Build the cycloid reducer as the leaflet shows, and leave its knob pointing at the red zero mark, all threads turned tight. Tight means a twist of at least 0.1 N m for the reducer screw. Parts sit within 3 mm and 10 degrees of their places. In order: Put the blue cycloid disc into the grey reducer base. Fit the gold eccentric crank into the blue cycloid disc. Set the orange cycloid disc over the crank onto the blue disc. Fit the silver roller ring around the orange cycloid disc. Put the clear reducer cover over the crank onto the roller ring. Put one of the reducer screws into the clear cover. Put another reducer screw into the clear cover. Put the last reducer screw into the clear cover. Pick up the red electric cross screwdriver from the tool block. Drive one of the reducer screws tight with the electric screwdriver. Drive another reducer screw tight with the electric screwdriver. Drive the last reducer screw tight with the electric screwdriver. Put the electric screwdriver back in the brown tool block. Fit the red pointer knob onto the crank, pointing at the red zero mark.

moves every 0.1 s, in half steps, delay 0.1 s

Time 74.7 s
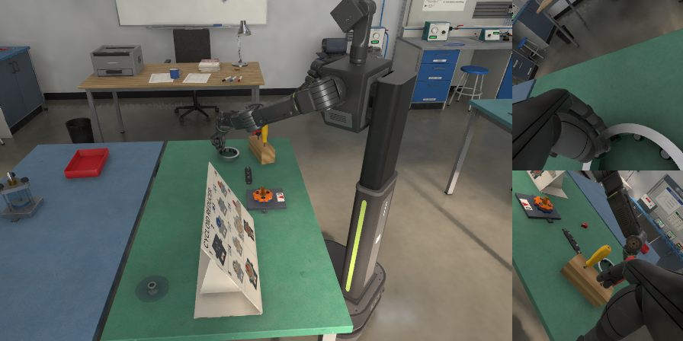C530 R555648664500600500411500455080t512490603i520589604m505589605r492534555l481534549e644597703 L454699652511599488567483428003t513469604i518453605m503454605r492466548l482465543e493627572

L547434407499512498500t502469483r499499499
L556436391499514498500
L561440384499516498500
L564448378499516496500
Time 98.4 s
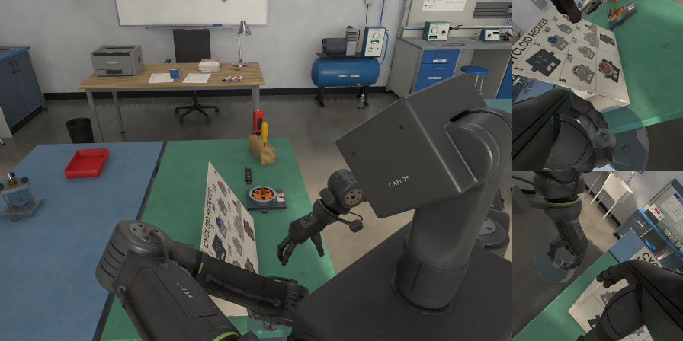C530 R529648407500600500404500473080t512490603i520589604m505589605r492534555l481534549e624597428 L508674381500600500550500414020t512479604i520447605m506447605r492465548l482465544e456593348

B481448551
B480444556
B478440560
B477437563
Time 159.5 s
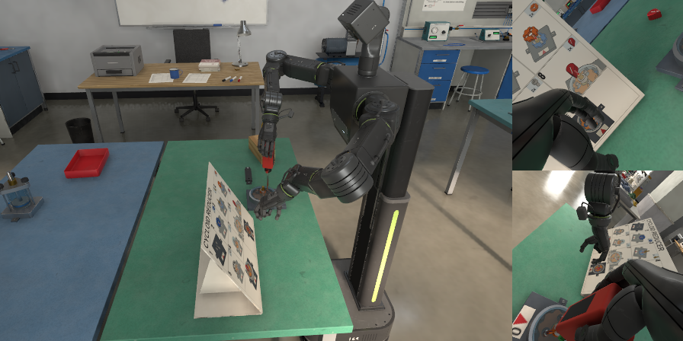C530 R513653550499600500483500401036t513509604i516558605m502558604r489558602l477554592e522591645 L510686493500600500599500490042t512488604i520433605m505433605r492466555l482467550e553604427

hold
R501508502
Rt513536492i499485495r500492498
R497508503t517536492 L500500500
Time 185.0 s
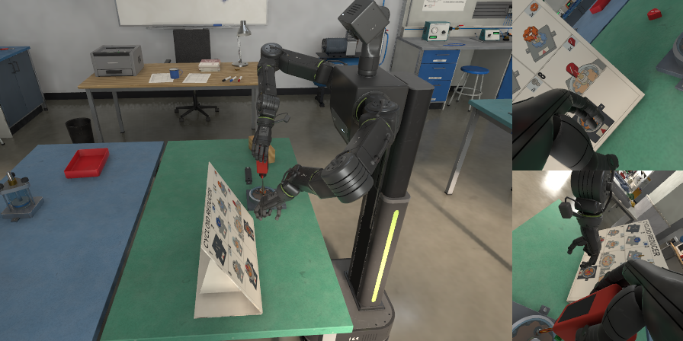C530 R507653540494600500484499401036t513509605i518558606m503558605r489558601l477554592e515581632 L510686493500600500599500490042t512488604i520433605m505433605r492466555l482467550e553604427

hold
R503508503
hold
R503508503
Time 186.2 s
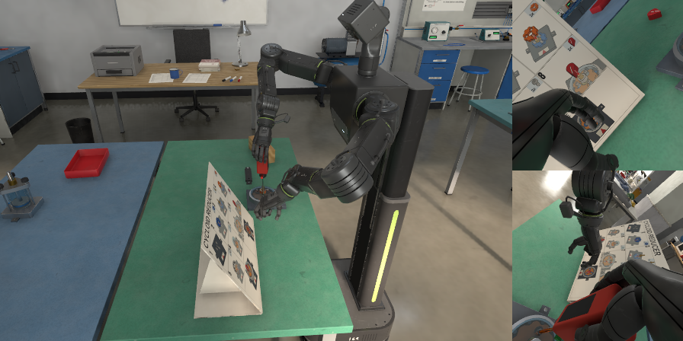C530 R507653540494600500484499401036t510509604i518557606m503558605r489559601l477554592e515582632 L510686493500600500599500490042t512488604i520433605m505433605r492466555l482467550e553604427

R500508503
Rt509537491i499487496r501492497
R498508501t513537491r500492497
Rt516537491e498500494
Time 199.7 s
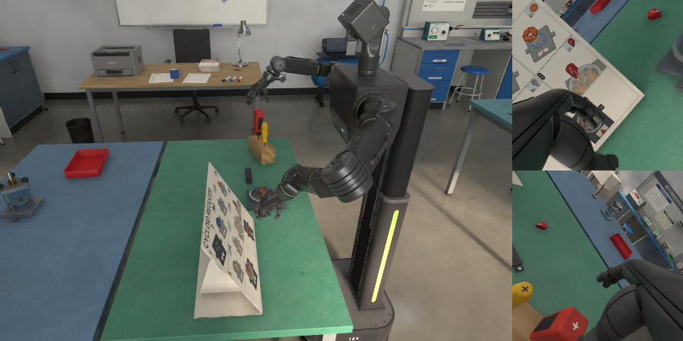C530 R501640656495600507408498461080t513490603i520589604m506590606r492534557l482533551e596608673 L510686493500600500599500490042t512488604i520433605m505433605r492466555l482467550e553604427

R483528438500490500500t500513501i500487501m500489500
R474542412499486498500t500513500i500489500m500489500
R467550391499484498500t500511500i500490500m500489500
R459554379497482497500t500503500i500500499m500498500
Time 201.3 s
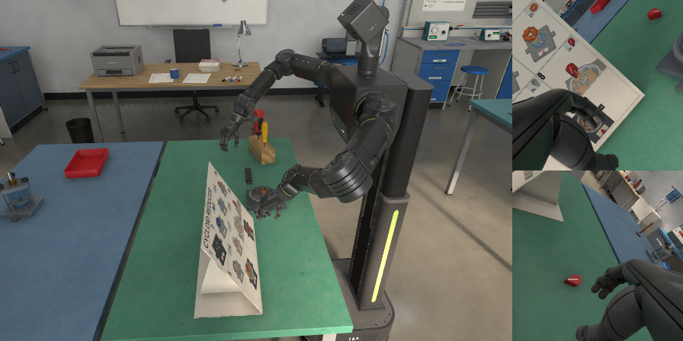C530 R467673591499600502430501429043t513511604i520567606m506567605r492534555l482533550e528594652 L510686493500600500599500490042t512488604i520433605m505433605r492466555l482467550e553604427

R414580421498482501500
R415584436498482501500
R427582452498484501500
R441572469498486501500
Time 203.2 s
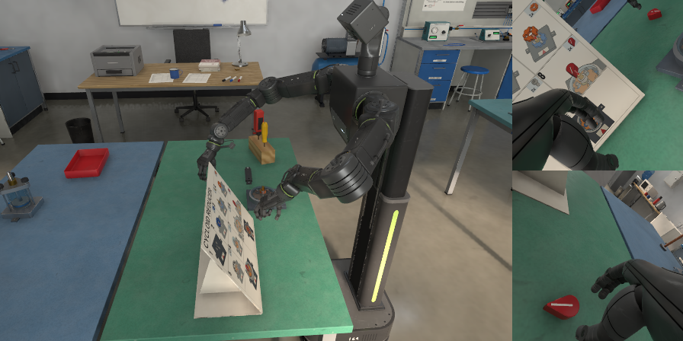C530 R448696574500600500443500418043t513511604i520567606m506567605r492534555l482533550e516617628 L510686493500600500599500490042t512488604i520433605m505433605r492466555l482467550e553604427

R522536483500496500500
R513534491
R509532495
R506524500
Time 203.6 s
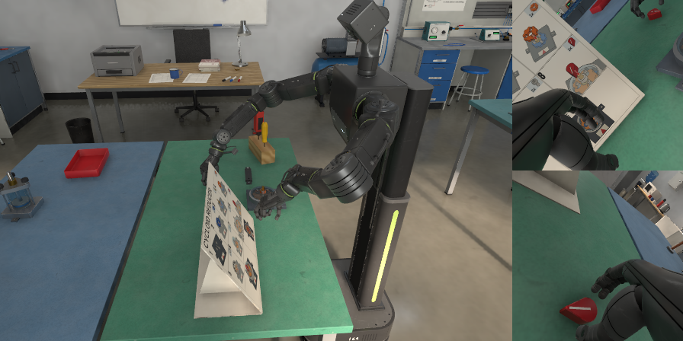C530 R451702572500600500444500417043t513511604i520567606m506567605r492534555l482533550e516621626 L510686493500600500599500490042t512488604i520433605m505433605r492466555l482467550e553604427

R503512500
hold
Rt500503500i500497500m500497500
Rt500505500i500495500m500495500
Ri500495500
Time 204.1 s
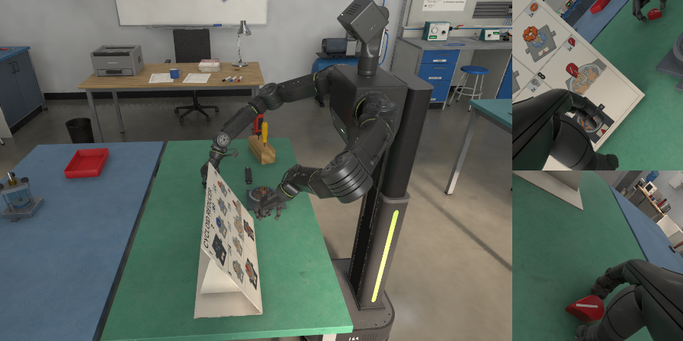C530 R451704572500600500444500417041t513512604i520566606m505566605r492534555l482533550e517622626 L510686493500600500599500490042t512488604i520433605m505433605r492466555l482467550e553604427

Rt500504500i500494500m500495500
Rt500504500i500494500m500495500
Rt500504500i500494500m500495500
Rt500504500i500494500m500495500
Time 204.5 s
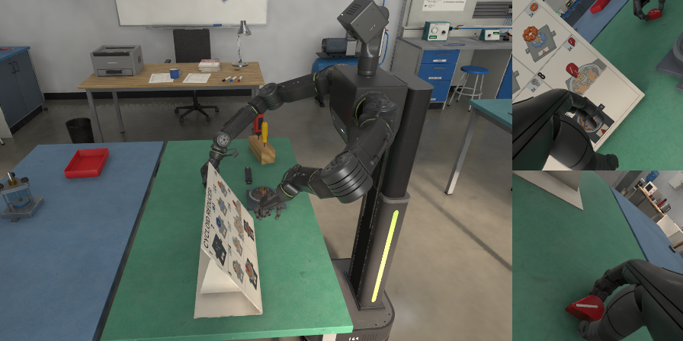C530 R451704572500600500444500417029t513517604i520559606m505559605r492534555l482533550e517622626 L510686493500600500599500490042t512488604i520433605m505433605r492466555l482467550e553604427

Rt500504500i500494500m500495500
Rt500501500i500498499m500499500
Rt500506499i499497499m500499499r500500499l500500499
Rt501511497i499496498m500497498r500500497l501500498
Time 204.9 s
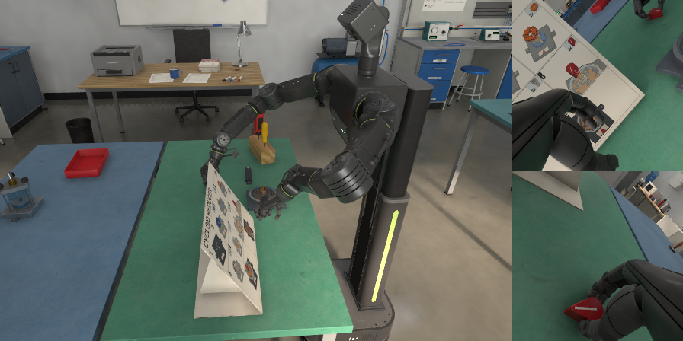C530 R451704572500600500444500417026t513518605i520556606m506557605r492534555l482533550e517622626 L510686493500600500599500490042t512488604i520433605m505433605r492466555l482467550e553604427

Rt501510498
Rt501510498i499494499m500496499l501500498
Rr500500498l501500498
Rr500500498
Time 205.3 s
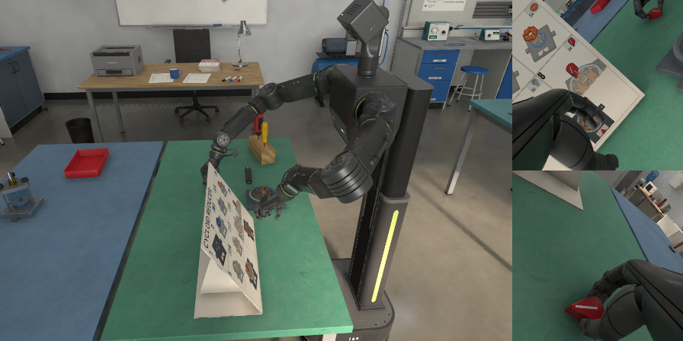C530 R451704572500600500444500417025t513519604i520556606m506557605r492534553l483533548e517622626 L510686493500600500599500490042t512488604i520433605m505433605r492466555l482467550e553604427

Rr500500498l500500498
hold
Rr500500498l500500498
hold
R503490500
R506478500500498500500r500501498l500501499
R515462495e493464517
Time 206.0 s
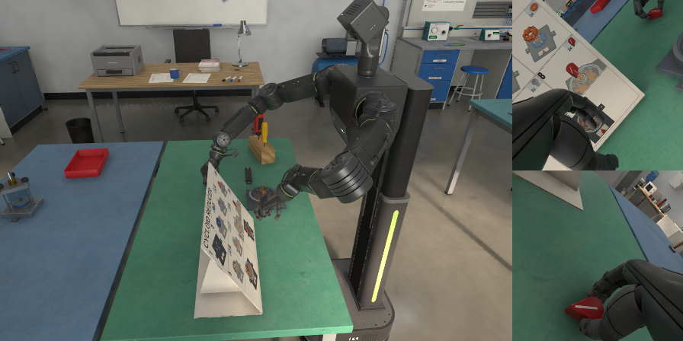C530 R451703572500600500444500417024t513519604i520556606m506557605r492534549l482533545e516621626 L510686493500600500599500490042t512488604i520433605m505433605r492466555l482467550e553604427

R531448487
R551436477500496500500
R578430465500496500500t500509498r499501499l500501499
R601432458500494500500
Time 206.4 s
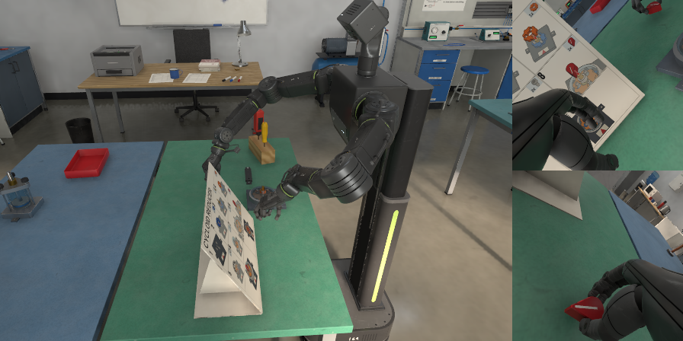C530 R455695570500600500446500416024t513519604i520556606m506557605r492534548l482534544e515610631 L510686493500600500599500490042t512488604i520433605m505433605r492466555l482467550e553604427

R617438452499494498500e506430534
R626446447499494498500e513464534
R629454444499494498500e519494534
R630462443499494498500
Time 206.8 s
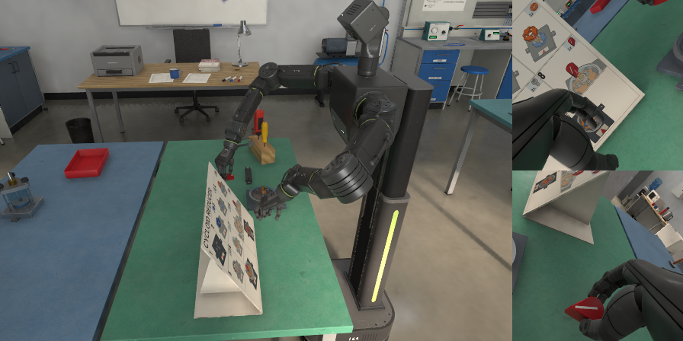C530 R470687563499600501448500415024t513519604i520556606m506557605r491535547l482535543e516602635 L510686493500600500599500490042t512488604i520433605m505433605r492466555l482467550e553604427

R632470442499494498500
R628478443499494498500
R622490445
R601504455500496500500
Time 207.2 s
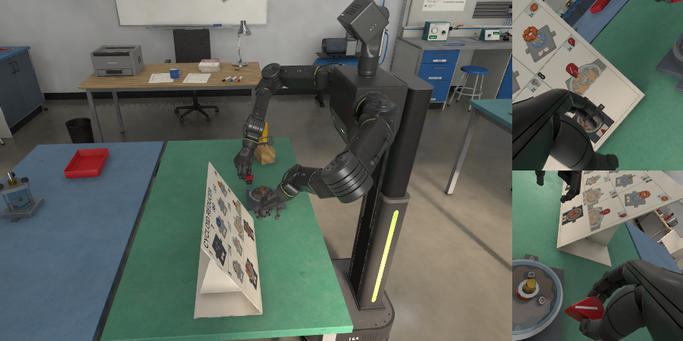C530 R491682554500600501451500413024t512519604i520556606m506557605r491535547l482535543e519605640 L510686493500600500599500490042t512488604i520433605m505433605r492466555l482467550e553604427

R575520467500496500500
R545526482
R523520490499498498500
hold
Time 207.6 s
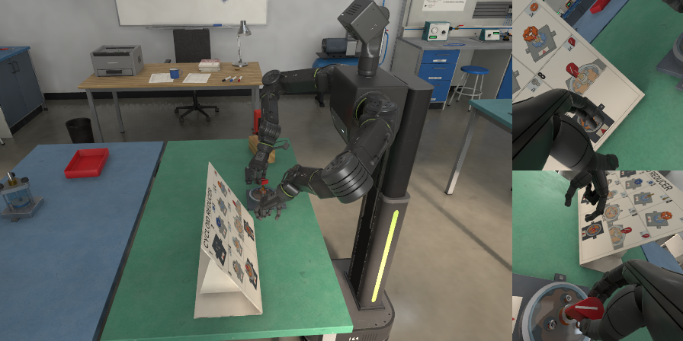C530 R505684548500600501453501412024t512519604i520556606m506557605r491535547l482535543e520613638 L510686493500600500599500490042t512488604i520433605m505433605r492466555l482467550e553604427

hold
hold
hold
R501504502500496503500
R501508502500494503500
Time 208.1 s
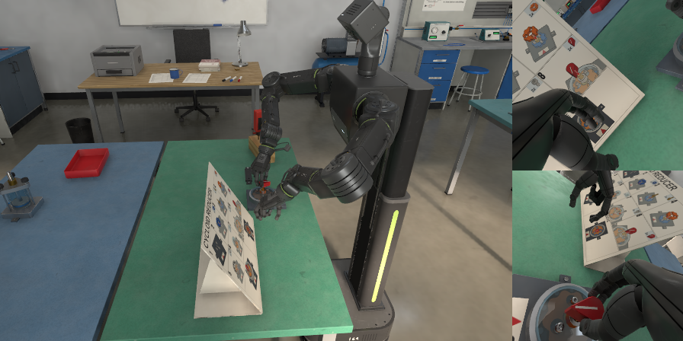C530 R505685548500600500453500412024t512519604i520556606m506557605r491535547l482535543e520613638 L510686493500600500599500490042t512488604i520433605m505433605r492466555l482467550e553604427

R501512502
R503512500t502509498r500501500
hold
hold
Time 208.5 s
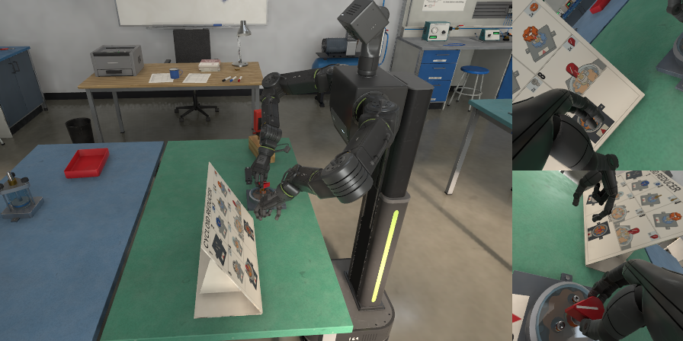C530 R505687548499600500455500411024t513519604i520556606m506557605r491536547l482535543e520614638 L510686493500600500599500490042t512488604i520433605m505433605r492466555l482467550e553604427

hold
R503504500501492502500
R503504500501486504500e489484491
R504502499501482504500
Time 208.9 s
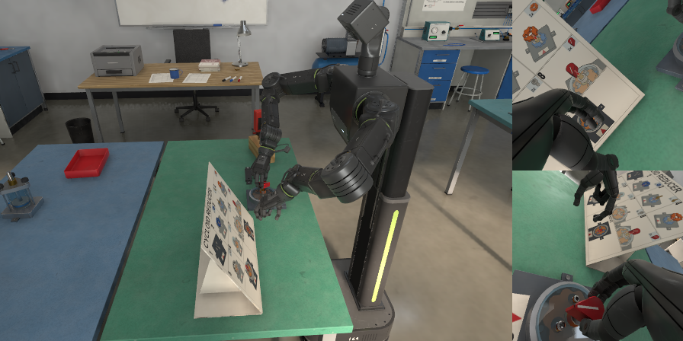C530 R505687548499600500457500410024t513519604i520556606m506557605r491536547l482535543e520614638 L510686493500600500599500490042t512488604i520433605m505433605r492466555l482467550e553604427

R506502500501484502500
R504502502500488500500
R504502505
R502502506500502500500
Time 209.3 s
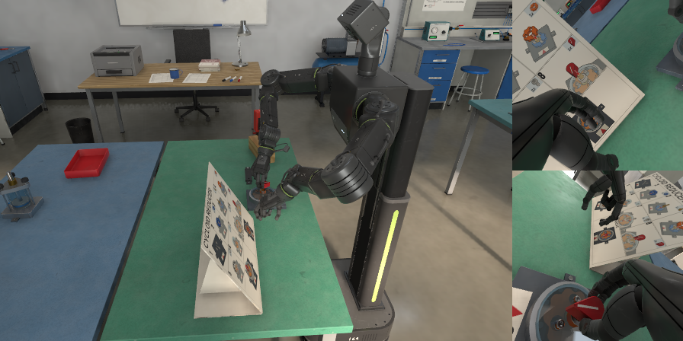C530 R505687547497600500465499406024t513519604i520556606m506557605r491536547l482535543e518610637 L510686493500600500599500490042t512488604i520433605m505433605r492466555l482467550e553604427

R501502504500508500500
R500504503500514500500
R500504500500518500500
R502502499500522500500
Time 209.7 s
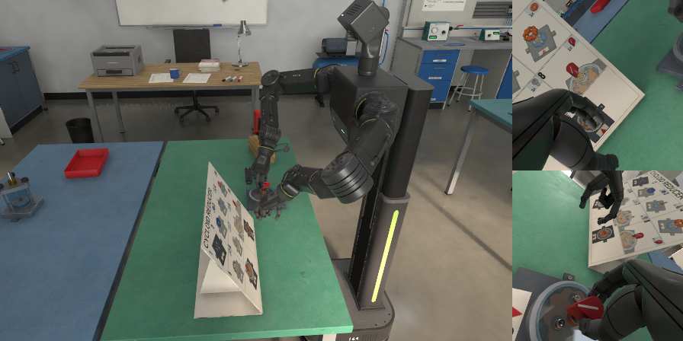C530 R505687548497600501459499409024t513519604i520556606m506557605r491536547l482535543e519612637 L510686493500600500599500490042t512488604i520433605m505433605r492466555l482467550e553604427

R502502499500522500500
R504502499500520500500
R504502502500516500500
R504502502500512500500
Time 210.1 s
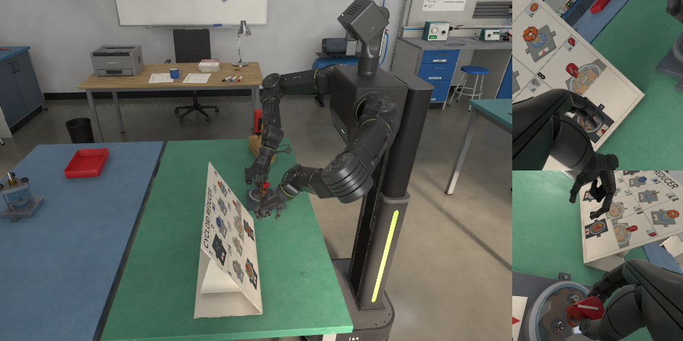C530 R505687547498600501450500414024t513519604i520556606m506557605r491536547l482535543e520615637 L510686493500600500599500490042t512488604i520433605m505433605r492466555l482467550e553604427

R504502505
R503502503500498500500
R501502504500492500500
R501502502500486500500
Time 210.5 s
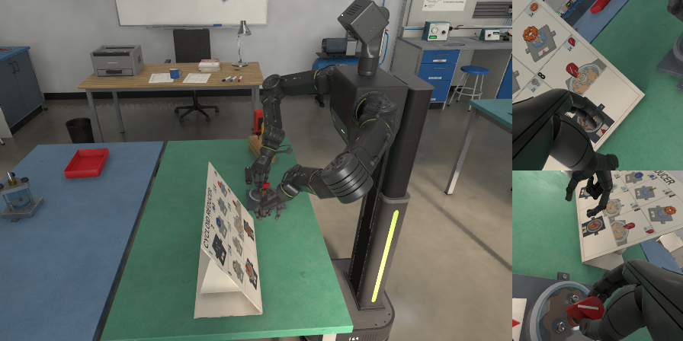C530 R505687548498600501448500414024t513519604i520556606m506557605r491536547l482535543e521616638 L510686493500600500599500490042t512488604i520433605m505433605r492466555l482467550e553604427

R501502502500484500500
R503502500500486500500
hold
hold
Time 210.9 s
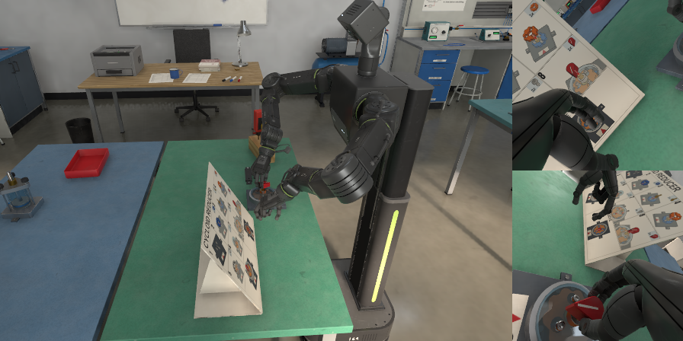C530 R505687548498600501455500410024t514519604i520556606m506557605r491536547l482535543e520614638 L510686493500600500599500490042t512488604i520433605m505433605r492466555l482467550e553604427

Rt500509499i500494498m499496499
hold
hold
R501502502500490503500
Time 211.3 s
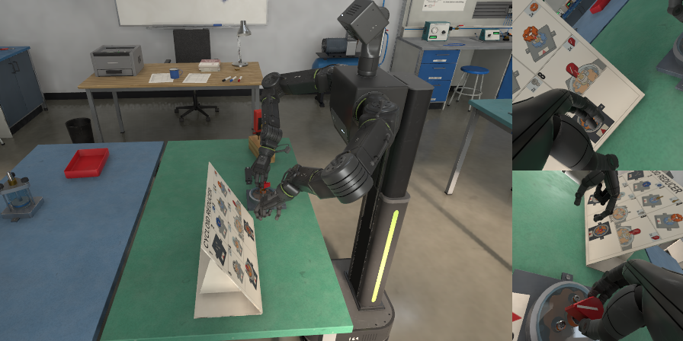C530 R505687548498600501456500410024t513519605i521555605m505556605r491536547l482535543e520614638 L510686493500600500599500490042t512488604i520433605m505433605r492466555l482467550e553604427

R500500500500480503500
R500498500501474504500
R502498499501470504500
R504498499500472503500
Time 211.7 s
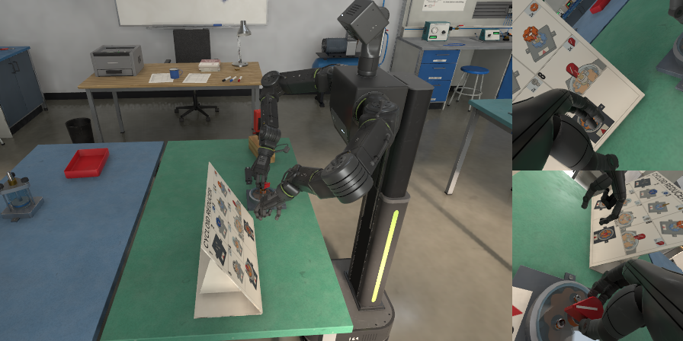C530 R505687548496600501465499406024t513519605i521555605m505556605r491536547l482535543e519612637 L510686493500600500599500490042t512488604i520433605m505433605r492466555l482467550e553604427

R506498500500474500500
R504498502500482500500
R504498505
R502500506500504500500
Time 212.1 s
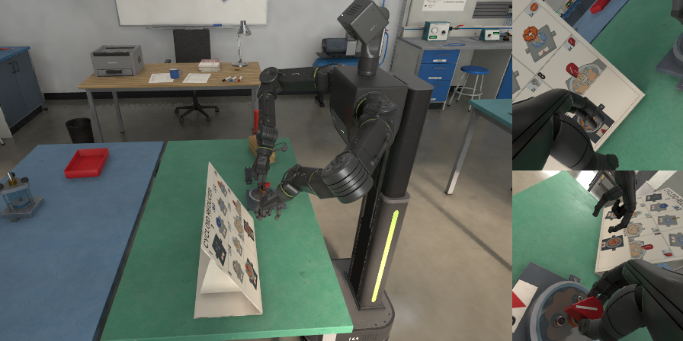C530 R506687548495600500478499402024t513519605i521555605m505556605r491536547l482535543e517607635 L510686493500600500599500490042t512488604i520433605m505433605r492466555l482467550e553604427

R500498506500514500500
R497500503500526500500
R497500500500534500500
R499500498500538500500
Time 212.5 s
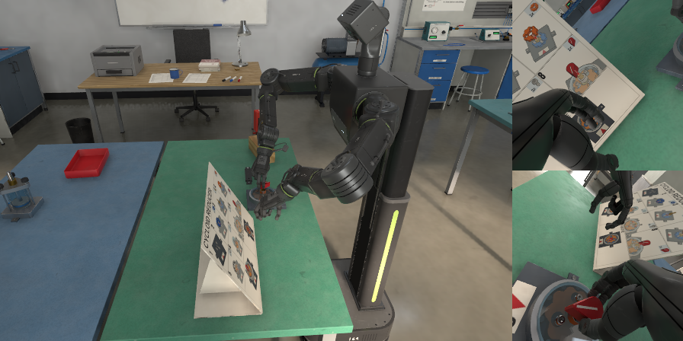C530 R505687548496600501468499405024t513519605i521555605m505556605r491536547l482535543e519611637 L510686493500600500599500490042t512488604i520433605m505433605r492466555l482467550e553604427

R500498497500540500500
R503498497498536501500t499510498m501497499
R504498499500530503500
R505500503500520503500
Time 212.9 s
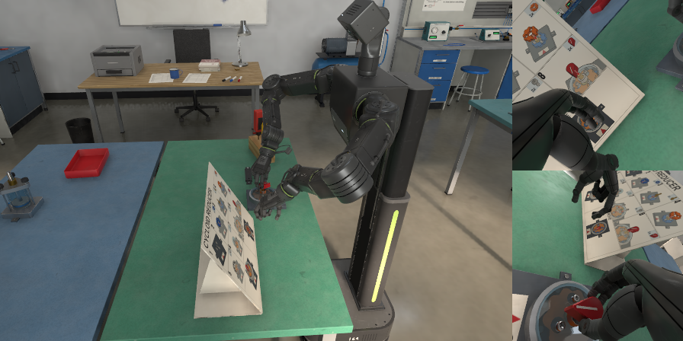C530 R505687547496600502449499414024t512519605i521555605m505556605r491536547l482535543e521617638 L510686493500600500599500490042t512488604i520433605m505433605r492466555l482467550e553604427

R504500505
R502500506500496500500
R498498504500484500500e493478501
R498498501500474500500
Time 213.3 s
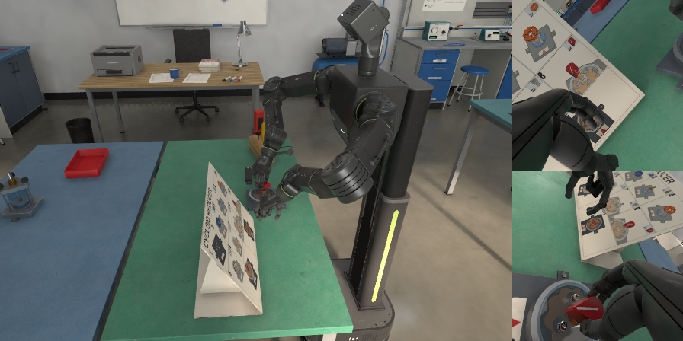C530 R505687548496600502448499414024t512519605i521555605m506557605r491536547l482535543e521618638 L510686493500600500599500490042t512488604i520433605m505433605r492466555l482467550e553604427

R500498500500470500500t502509498m500496498
R502498499500476500500
R500498500500484500500
hold
